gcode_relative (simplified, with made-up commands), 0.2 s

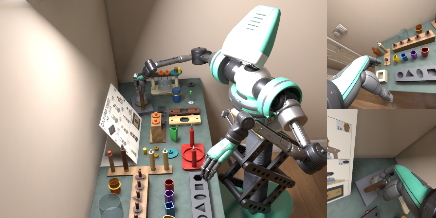R 431 -571 161, 0 1 -100, 32 -95 -1, 17, tips 14 32 123, 24 64 125, 6 64 125, -10 43 56, -22 42 51. L 470 371 309, 0 0 -100, -100 0 0, 96, tips 15 12 123, 21 -106 124, 4 -106 125, -12 -107 122, -28 -104 102. Base. Camera 991 1209 1226, -31 -78 -54, -91 41 -8

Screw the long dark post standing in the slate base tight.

T1 G91 G1 X-0.7 Y-1.1 Z-0.1 A-0.2 B0.0 C-1.3 S2.3
